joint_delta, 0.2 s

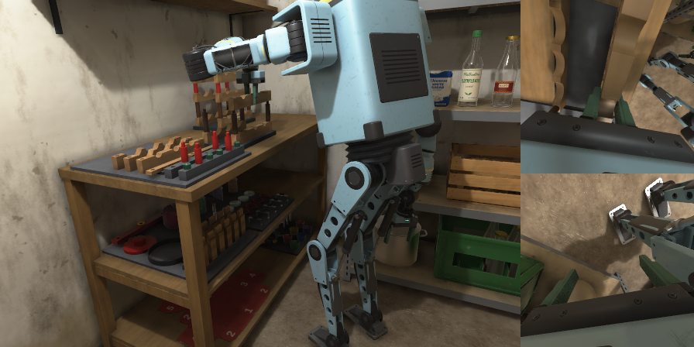R joints -5 15 -38 38 -157 5 -144, -26 -262 396, 6 14 -99, 30 94 15, 110. L joints 93 44 -74 117 84 -100 9, 416 183 1014, 1 0 -100, -88 -47 -1, 24. Torso joints 480. Base. Camera -788 950 1172, 79 -52 -32, -56 -83 -4

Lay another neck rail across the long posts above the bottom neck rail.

R500500499499501499500500 L497500498500496503499477
